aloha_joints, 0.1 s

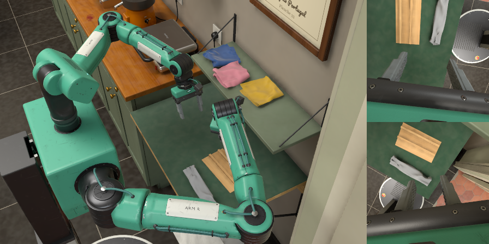R joints 89 39 -81 113 84 -85 33, 559 -103 373, 21 18 -96, 66 -75 0, 44. L joints 98 45 -97 115 98 -71 -21, 522 127 335, 3 -26 -97, -100 0 -3, 73. Torso joints 764. Base. Camera 27 -932 1504, 27 63 -72, 89 -45 -5
[1.707, 0.789, -1.696, 2.012, 1.710, -1.247, -0.370, 0.67, 1.556, 0.685, -1.411, 1.979, 1.466, -1.479, 0.571, 0.40, 0.764, 0.000, 0.000, 0.000]

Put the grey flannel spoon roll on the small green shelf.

[1.646, 0.775, -1.699, 2.024, 1.647, -1.220, -0.342, 0.67, 1.511, 0.717, -1.436, 2.020, 1.451, -1.425, 0.441, 0.45, 0.765, 0.000, 0.000, 0.000]
